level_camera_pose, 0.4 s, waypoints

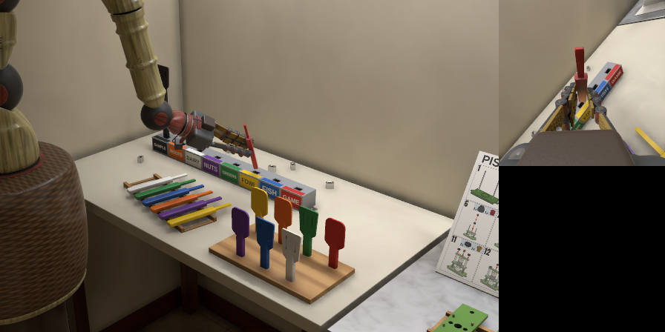R -14 732 1725, 81 48 34, 9 47 -88, 21. Base. Camera 889, 0 42 91, 100 0 0
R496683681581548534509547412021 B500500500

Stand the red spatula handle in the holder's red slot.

R521682672570555547539526412000
